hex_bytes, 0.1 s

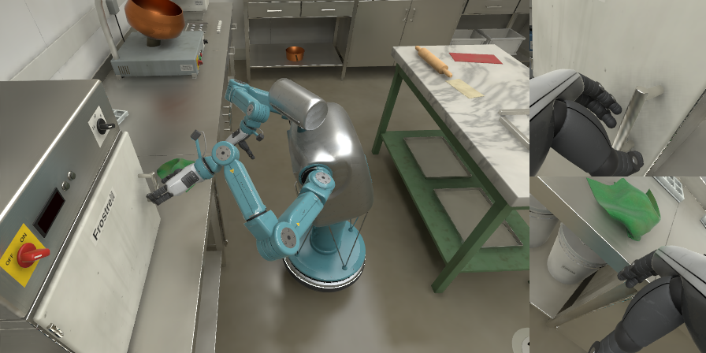R -112 827 959, 10 99 1, -99 10 -4, 96, tips 15 -12 123, 21 106 124, 4 106 125. L -308 649 626, -79 54 30, 35 0 94, 48, tips 15 -17 124, 20 -86 124, 4 -75 125. Camera 1749, 0 70 72, 100 1 0

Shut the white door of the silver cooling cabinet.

80080080080080080000080080080080080080080080080078E80074E8008008008C480080080080482C801800800800
